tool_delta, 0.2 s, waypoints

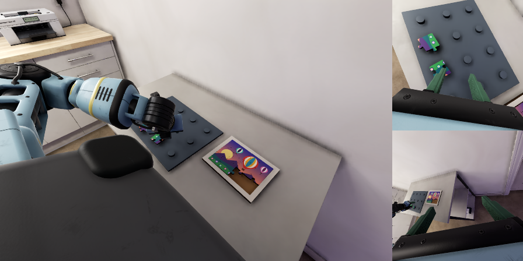R 445 147 -164, 10 63 77, 85 34 -39, 110. L -104 433 432, -6 84 55, 99 -1 12, 54. Base. Head 44 45. Camera 504, 0 71 71, 100 0 0

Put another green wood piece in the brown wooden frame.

R500500500 L503481507522500468500 B500500500
